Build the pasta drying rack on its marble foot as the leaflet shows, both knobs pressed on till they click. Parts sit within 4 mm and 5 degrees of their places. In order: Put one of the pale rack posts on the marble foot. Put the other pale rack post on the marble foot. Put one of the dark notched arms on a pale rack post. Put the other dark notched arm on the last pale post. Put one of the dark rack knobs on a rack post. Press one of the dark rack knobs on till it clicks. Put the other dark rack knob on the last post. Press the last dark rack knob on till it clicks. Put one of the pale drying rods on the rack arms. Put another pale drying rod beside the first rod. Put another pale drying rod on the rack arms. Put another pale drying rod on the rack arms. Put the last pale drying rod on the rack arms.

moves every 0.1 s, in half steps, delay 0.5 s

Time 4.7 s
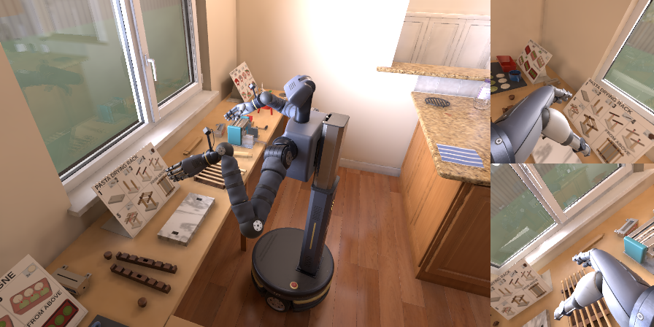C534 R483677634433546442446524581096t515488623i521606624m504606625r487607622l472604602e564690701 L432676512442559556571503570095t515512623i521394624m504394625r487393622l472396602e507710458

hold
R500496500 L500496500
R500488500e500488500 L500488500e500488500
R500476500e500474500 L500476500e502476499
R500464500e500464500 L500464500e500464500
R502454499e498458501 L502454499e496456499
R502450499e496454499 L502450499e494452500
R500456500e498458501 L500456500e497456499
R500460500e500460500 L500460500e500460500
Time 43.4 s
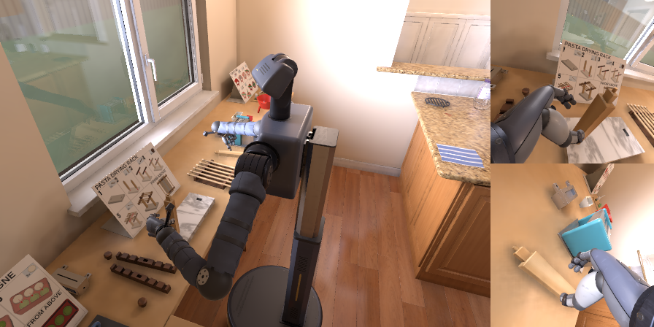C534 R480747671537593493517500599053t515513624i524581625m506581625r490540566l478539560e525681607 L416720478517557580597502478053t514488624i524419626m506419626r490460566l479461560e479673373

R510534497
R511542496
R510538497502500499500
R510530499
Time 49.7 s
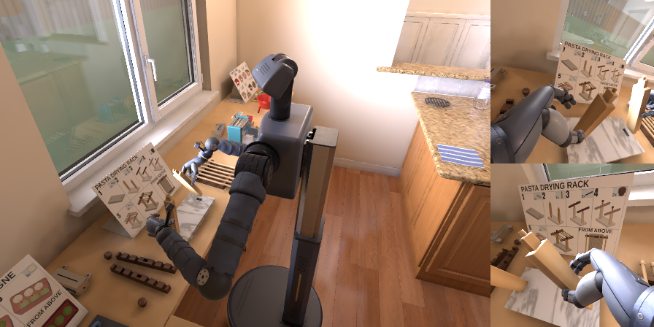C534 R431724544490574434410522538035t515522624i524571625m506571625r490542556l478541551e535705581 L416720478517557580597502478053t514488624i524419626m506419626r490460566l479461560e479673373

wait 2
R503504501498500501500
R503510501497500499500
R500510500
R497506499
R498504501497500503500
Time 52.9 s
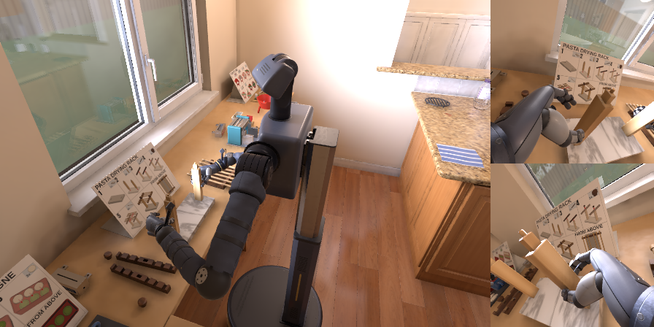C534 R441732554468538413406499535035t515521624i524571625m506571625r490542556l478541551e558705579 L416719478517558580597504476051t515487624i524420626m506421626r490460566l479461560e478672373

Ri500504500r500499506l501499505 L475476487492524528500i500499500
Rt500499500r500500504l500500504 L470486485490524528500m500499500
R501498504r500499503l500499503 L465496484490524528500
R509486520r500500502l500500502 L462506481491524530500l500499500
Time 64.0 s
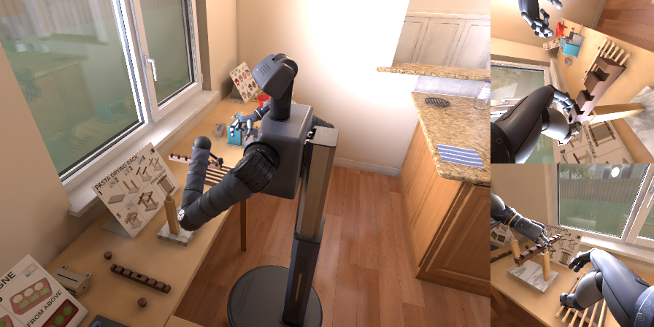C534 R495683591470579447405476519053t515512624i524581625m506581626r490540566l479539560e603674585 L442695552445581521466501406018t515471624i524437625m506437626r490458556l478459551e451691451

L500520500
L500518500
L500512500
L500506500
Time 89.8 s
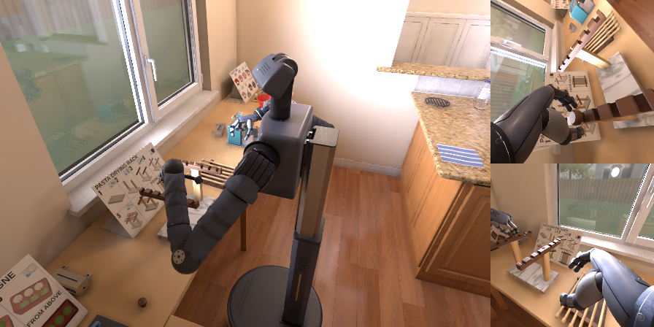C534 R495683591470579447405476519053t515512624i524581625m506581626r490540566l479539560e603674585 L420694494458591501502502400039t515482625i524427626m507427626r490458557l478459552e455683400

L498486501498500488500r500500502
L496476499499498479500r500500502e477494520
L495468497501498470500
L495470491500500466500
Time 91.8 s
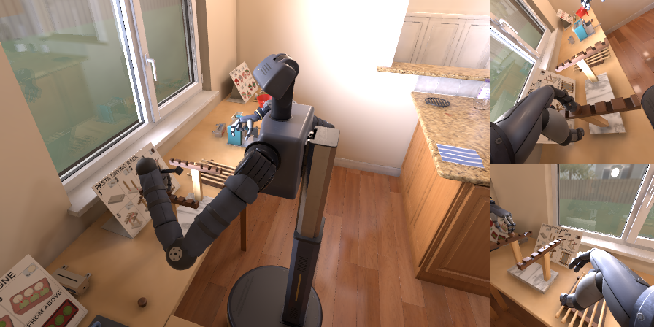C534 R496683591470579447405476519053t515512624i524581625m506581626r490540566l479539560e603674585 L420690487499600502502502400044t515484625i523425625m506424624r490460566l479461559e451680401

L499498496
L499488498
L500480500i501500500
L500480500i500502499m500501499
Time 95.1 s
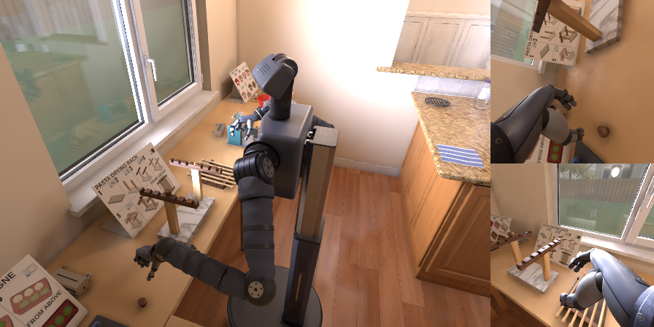C534 R495683591470579447405476519053t515512624i524581625m506581626r490540566l479539560e603674585 L411731421462590479548499412045t515484625i524423625m506423626r490460566l479461559e509682374

L497508499
hold
hold
hold
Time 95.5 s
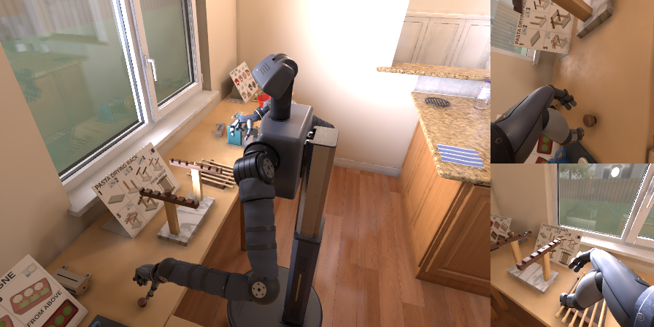C534 R495683591470579447405476519053t515512624i524581625m506581626r490540566l479539560e603674585 L409745414460588476551500414045t515484625i524423625m506423626r490460566l479461559e512686377

L494516496
L489534493
L485540492
L487536492
L489530493
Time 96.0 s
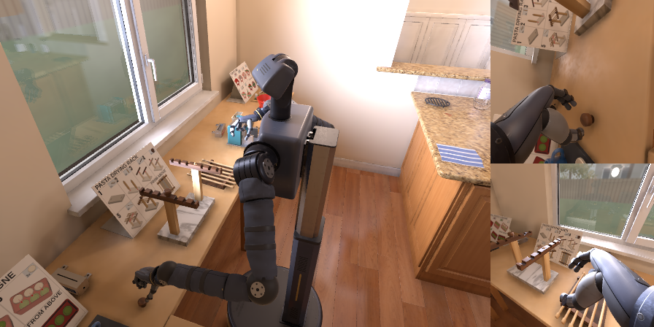C534 R495683591470579447405476519053t515512624i524581625m506581626r490540566l479539560e603674585 L408747413460588476551500414045t515484625i524423625m506423626r490460566l479461559e511687378

L492520496
L497510499
hold
hold
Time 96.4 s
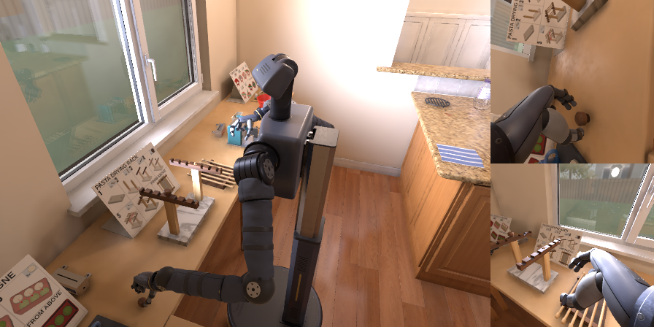C534 R495683591470579447405476519053t515512624i524581625m506581626r490540566l479539560e603674585 L406754412460588476551500414045t515484625i524423625m506423626r490460566l479461559e509688379

L500500500t500496499i500504500m500505499
Lt500495499i500505500m500506499
Lt500495500i500505500m500505500
Li500505500m500505500
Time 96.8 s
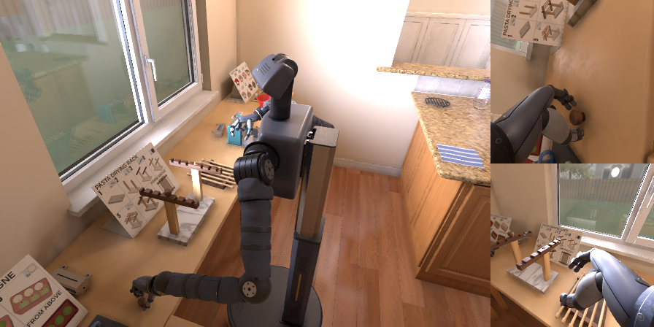C534 R495683591470579447405476519053t515512624i524581625m506581626r490540566l479539560e603674585 L405757411460588476551500414045t515484625i524423625m506423626r490460566l479461559e506689379

Lt500497500i500505500m500505500
Lt499496500i500505500m500505500
Lt499496500i500505500m500505500
Lt500499500i500505500m500502500
Li499500500
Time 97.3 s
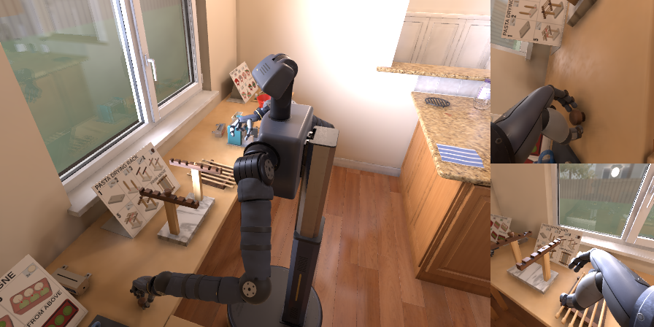C534 R495683591470579447405476519053t515512624i524581625m506581626r490540566l479539560e603674585 L405757411460588476551500414035t516479624i524428625m506429625r490460566l479461559e506689379

Lt501492498i499502499m500503498
Lt501485497i499505499m500506498r500500497l500500497
Lt501481495i499508498m499508497l501500497
L500498500t501483496r500500497
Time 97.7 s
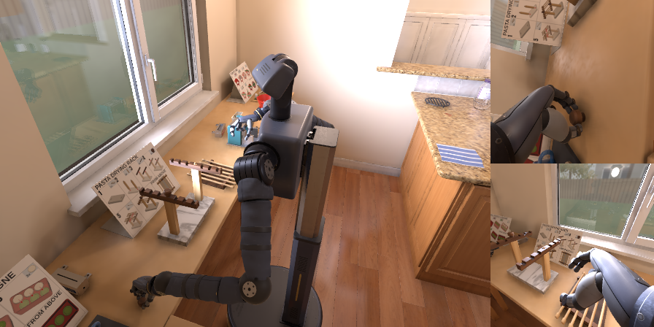C534 R495683591470579447405476519053t515512624i524581625m506581626r490540566l479539560e603674585 L405757411460588476551500414027t515476625i524433625m506433626r490460566l479461559e506689379

L500486500t501483496i499509498m500509497r500500497l501499498
L500470500l500500498
L500458500m500509497r500500497l500500498
L502456499r500500497l500500498
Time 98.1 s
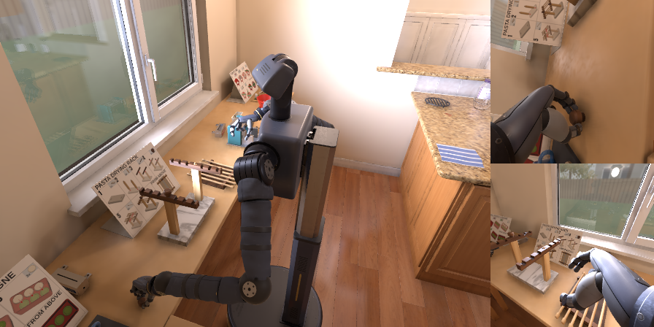C534 R495683591470579447405476519053t515512624i524581625m506581626r490540566l479539560e603674585 L405757411460588476551500414026t515475624i523434625m507434625r490460565l478461559e506689379

L500464500
L500476500i499508497r500499498l500499498e504498499
L498486501
L500496500
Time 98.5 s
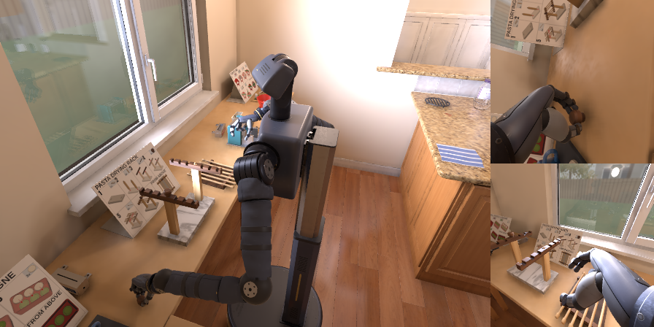C534 R495683591470579447405476519053t515512624i524581625m506581626r490540566l479539560e603674585 L405753411460588476551500414024t515475624i524435626m507434625r490460561l479460555e507688378

Lr499499499l500499499
hold
L501496502
L502478514r500499499
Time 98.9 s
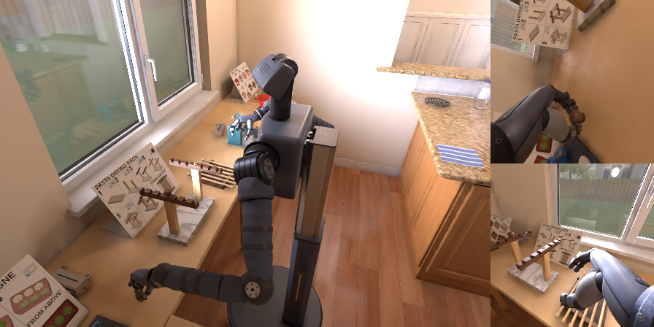C534 R495683591470579447405476519053t515512624i524581625m506581626r490540566l479539560e603674585 L405746411460588476551500414024t515475624i524435625m506435625r491459558l479460552e508686377

L508456531500502500500
L513434546500506500500
L517420558500506500500
L516412562499506498500
L516410562501506497500
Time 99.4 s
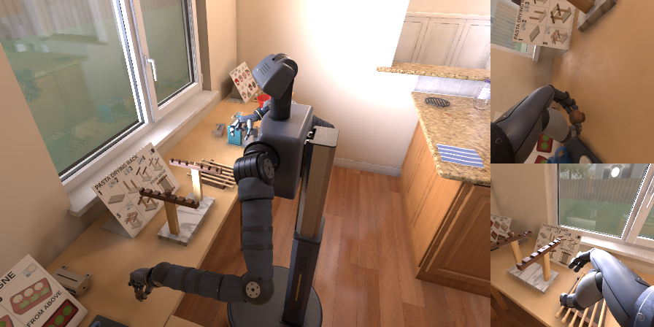C534 R495683591470579447405476519053t515512624i524581625m506581626r490540566l479539560e603674585 L405745411460588476552500414024t515475624i524435625m506435625r490458557l478458551e508686377

L514410563502508499500e470496497
L516410562500508500500e462498500
L516410562500508500500
L516410562501506497500
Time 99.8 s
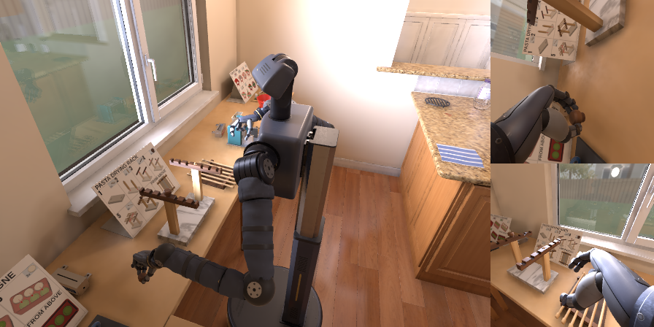C534 R495683591470579447405476519053t515512624i524581625m506581626r490540566l479539560e603674585 L408731422459588477549500413024t515475624i524435625m506435625r490458556l478458551e508685376

L517412564501506497500
L516412566500508500500
L516416568500508500500e409484517
L519418570502508499500e401486532
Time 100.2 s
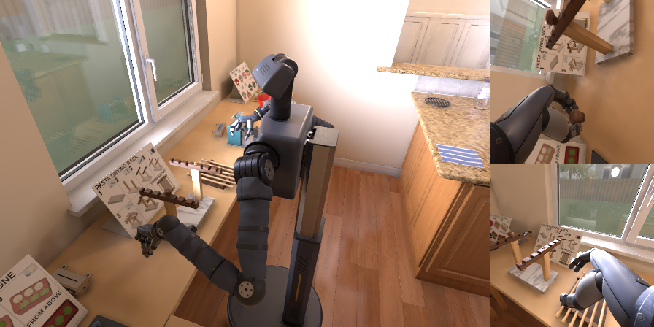C534 R495683591470579447405476519053t515512624i524581625m506581626r490540566l479539560e603674585 L411711435458588479544500410024t515475624i524435625m506435625r490458556l478458551e502684376

L520420573502508499500e395488547
L519422576502508499500e391488565
L520424580502510499500e391490584
L521428584502510499500e393484596
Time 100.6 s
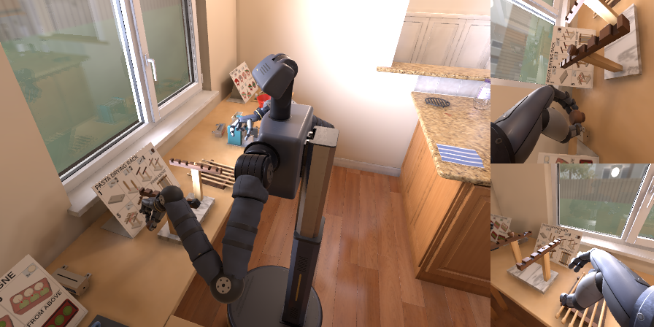C534 R495683591470579447405476519053t515512624i524581625m506581626r490540566l479539560e603674585 L414695448457589481540500408024t515475624i524435625m506435625r490458556l478458551e487681376

L523436589500510500500e395458589
L523444596500510500500e404434578
L524454598502510499500e418430577
L527464601501512497500e432438581
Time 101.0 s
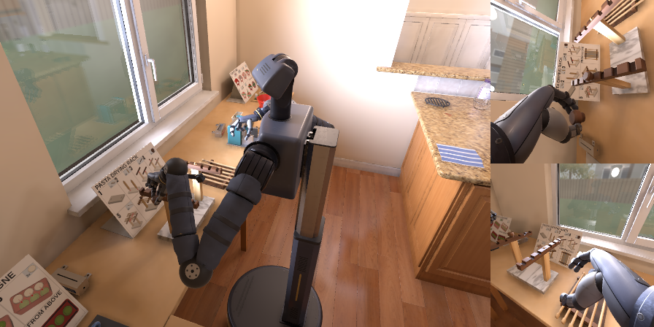C534 R495683591470579447405476519053t515512624i524581625m506581626r490540566l479539560e603674585 L418678463457589484535500406024t515475624i524435625m506435625r490458556l478458551e464678385

L527482603501512497500e449454588
L528498604502512499500e467480593
L527516603502512499500
L527530601502512499500
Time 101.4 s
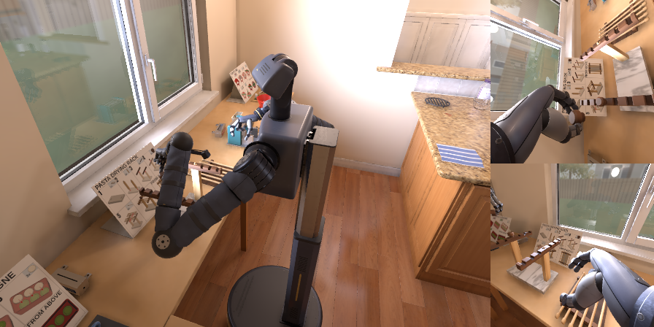C534 R495683591470579447405476519053t515512624i524581625m506581626r490540566l479539560e603674585 L424663485456589487527500404024t515475624i524435625m506435625r490458556l478458551e442670404

L525542597502510499500
L525548595502510499500
L525550595502510499500
L524550593502512499500t502482495r500499500
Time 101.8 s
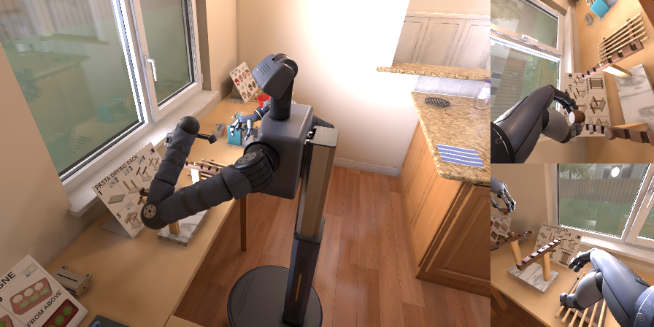C534 R495683591470579447405476519053t515512624i524581625m506581626r490540566l479539560e603674585 L430660507456589491519500402024t515475624i524435625m506435625r490458556l478458551e431660424

L523552589502512499500
L521554584503510501500
L518556568503508501500
L514556550502506499500
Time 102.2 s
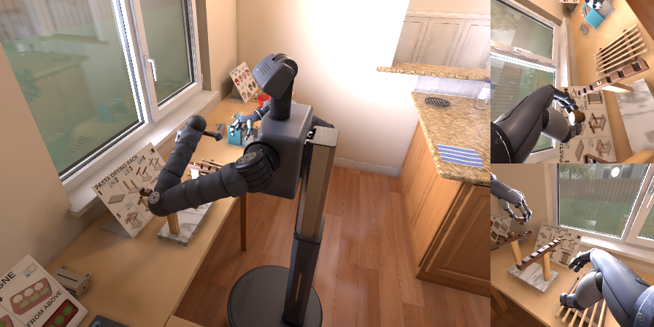C534 R495683591470579447405476519053t515512624i524581625m506581626r490540566l479539560e603674585 L435669528456590495511499401024t515475624i524435625m506435625r490458556l478458551e431664441

L507546527
L501532510
L500518500
hold
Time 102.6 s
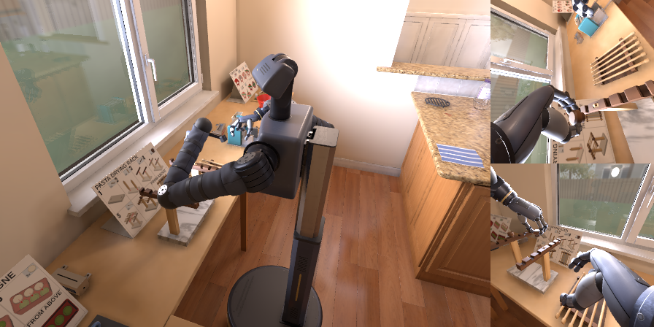C534 R495683591470579447405476519053t515512624i524581625m506581626r490540566l479539560e603674585 L440681547456590498504500400024t515475624i524435625m506435625r490457556l478458551e434669455

L499500498502500499500
hold
hold
hold
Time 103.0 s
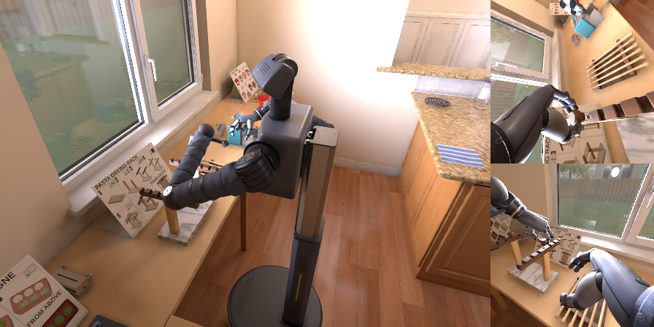C534 R495683591470579447405476519053t515512624i524581625m506581626r490540566l479539560e603674585 L441690553456590499502500400024t515475624i524435625m506435625r490457556l478458551e438673458

hold
L500504500
L500510500
L500512500
L499508498
L499506498
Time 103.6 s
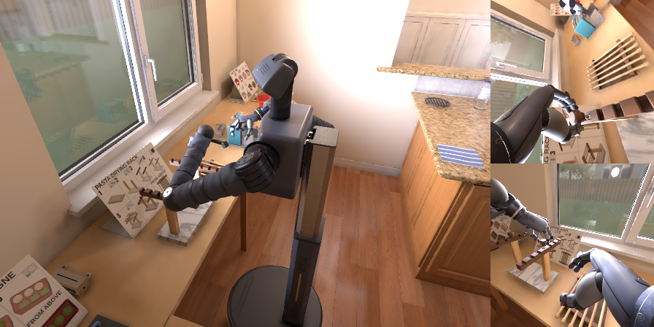C534 R495683591470579447405476519053t515512624i524581625m506581626r490540566l479539560e603674585 L441690552456590500502501400024t515475624i524435625m506435625r490457556l478458551e438674457

L500508500
L500508500
L500506500
L500504500
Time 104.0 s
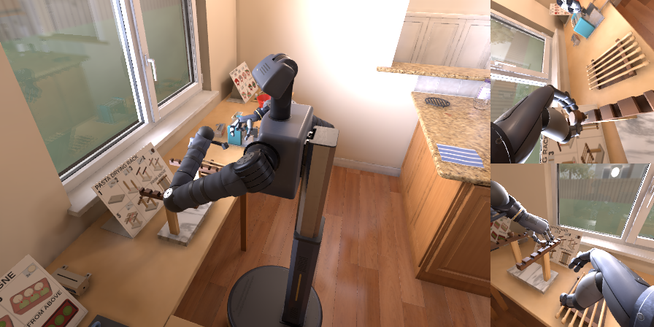C534 R495683591470579447405476519053t515512624i524581625m506581626r490540566l479539560e603674585 L441692552456590500502501400024t515475624i524435625m506435625r490457556l478458551e438675457

hold
hold
hold
hold
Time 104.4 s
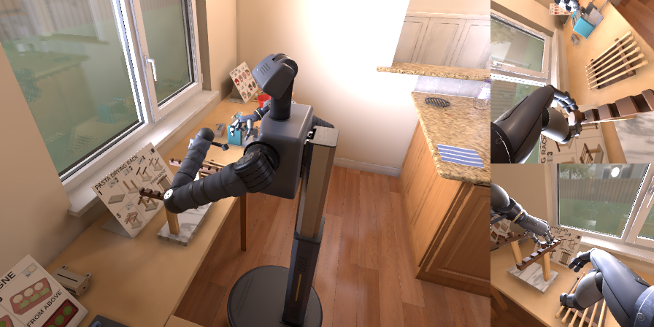C534 R495683591470579447405476519053t515512624i524581625m506581626r490540566l479539560e603674585 L441693552456590500502501400024t515475624i524435625m506435625r490457556l478458551e439675457

Lt501491498i499504499m500504499
Lt501500500i500501500m500501500
Lt500501500i500499500m500499500
Lt500502500i500497500m500497500
Lt500503500i500496500m500496500
Lt500507500i500492500m500491500r500501502l500501501
Lt500506500i500492500m500492500r500500504l500502504
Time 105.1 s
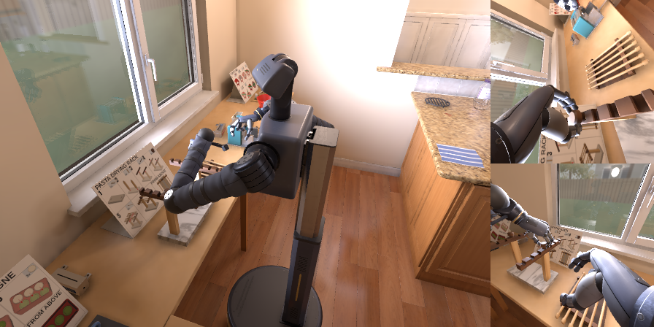C534 R495683591470579447405476519053t515512624i524581625m506581626r490540566l479539560e603674585 L441694552456590500502501400025t515475624i524435625m506434625r490457556l478458551e439676456

Lr500501504l500501503
Lt500501500r500503504l501501505
Li500499500r500502504l501501504
L497494499499500496500r500501505l501501504
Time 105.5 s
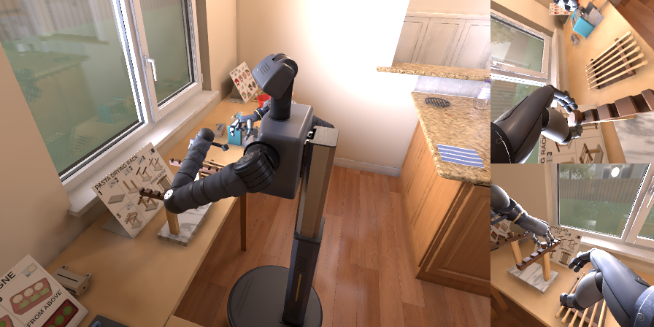C534 R495683591470579447405476519053t515512624i524581625m506581626r490540566l479539560e603674585 L441694552456590500502501400032t515479624i524431625m506431626r490457556l478458551e439676456

L497484499500500487500
L496474499499500479500
L495468497501500470500
L495470491501500464500
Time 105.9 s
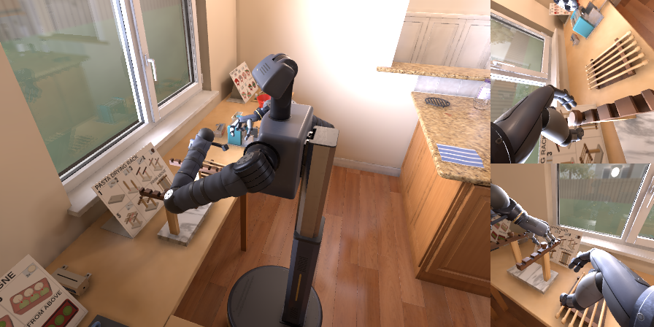C534 R495683591470579447405476519053t515512624i524581625m506581626r490540566l479539560e603674585 L441694552456590500502501400044t515483624i524424625m507424626r490460562l478460556e439676456

L494484477501500464500
L494496468500500468500
L494500468499500473500
L494504477499500479500
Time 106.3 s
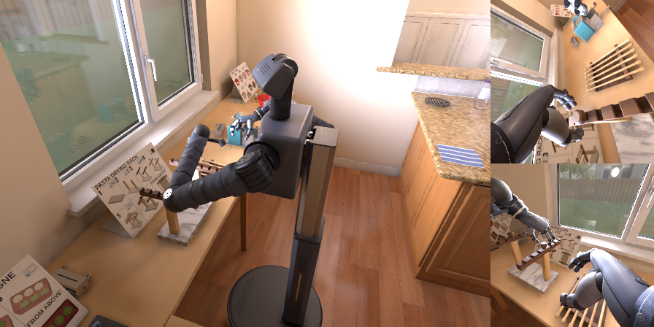C534 R495683591470579447405476519053t515512624i524581625m506581626r490540566l479539560e603674585 L441690552467594500502500400044t515484624i524424625m507424626r490460566l479461559e438674457

L498512486500500487500
L501518496500500494500
L499518498
L500518500
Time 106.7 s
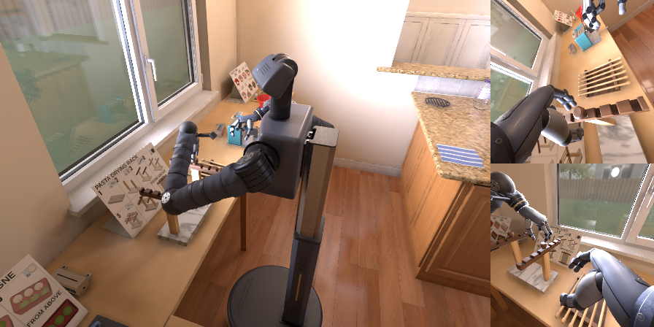C534 R495683591470579447405476519053t515512624i524581625m506581626r490540566l479539560e603674585 L441687548488599500502500400044t515483624i524424625m507424626r490460566l479461559e438675453

L499524498m500499500
L499528498
L499532498i500498501m500498501
L497534499
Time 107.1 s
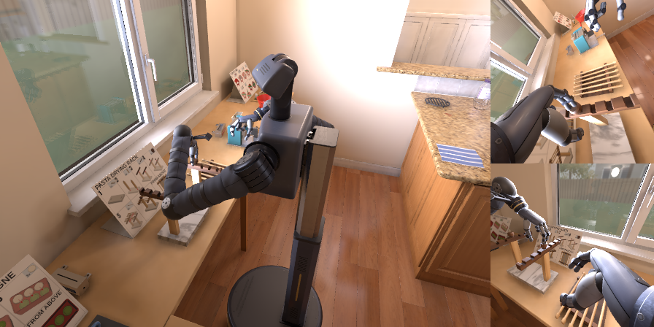C534 R495683591470579447405476519053t515512624i524581625m506581626r490540566l479539560e603674585 L441689545500600501502501400044t515483624i524424625m506424625r490460566l479461559e438677450

Lm500497501
L497528497m500497502
L497520497
L497508497i500498501m500497502
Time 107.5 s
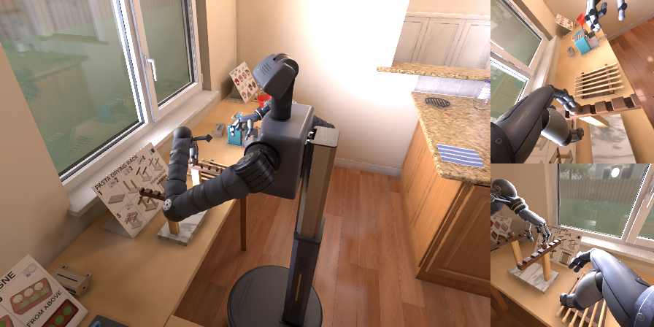C534 R495683590470579447405476519053t515512624i524581625m506581626r490540566l479539560e603674585 L441690545499600503502503400043t515483624i524424625m506425624r490460566l479461559e439678449

L499498498i500498501
L500488500i500498501m500497501
L500478500
L500478500i500501500m500501500
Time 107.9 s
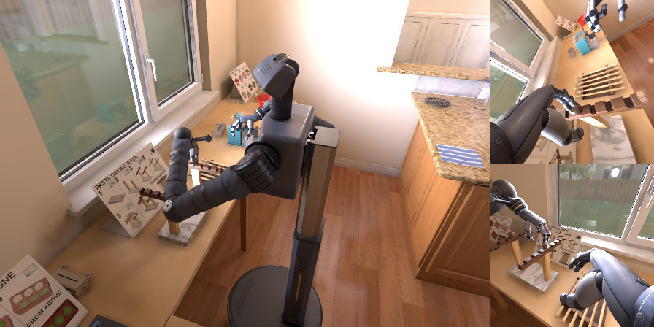C534 R496683590470579447405476519053t515512624i524581625m506581626r490540566l479539560e603674585 L441690545499600504502504400044t515483624i524424625m506424625r490460566l479461559e439678449

Li500502499m500502499
hold
hold
hold
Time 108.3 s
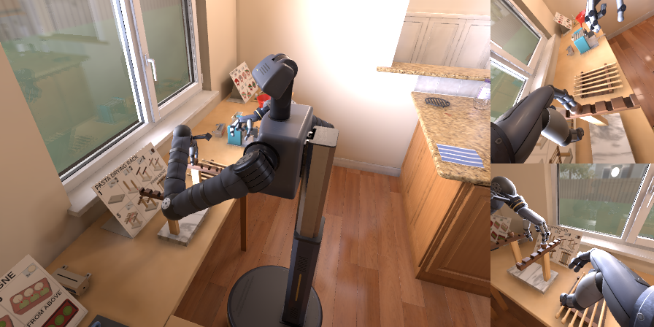C534 R495684591470579447405476519053t515512624i524581625m506581626r490540566l479539560e603674585 L441688545500600501502501400047t515483624i524421626m506421626r490460566l479461559e438677450

hold
R473496502507496502500 L502476499
R445492505514492504500 L502450499
R418484512523490505500 L504424499502500499500
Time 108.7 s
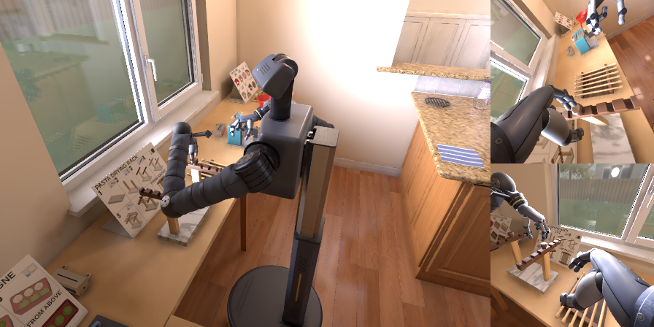C534 R495683591470579447405476519053t515512624i524581625m506581626r490540566l479539560e603674585 L441686545500600500502500400045t515484624i524423625m506423625r490460566l479461559e437675451

R403478517530490507500 L510410497503500497500e472442511
R401468520536490507500 L516402492e463420504
R409462524538494506500 L521402487e463410497
R419456529538498506500 L526402483e471412501
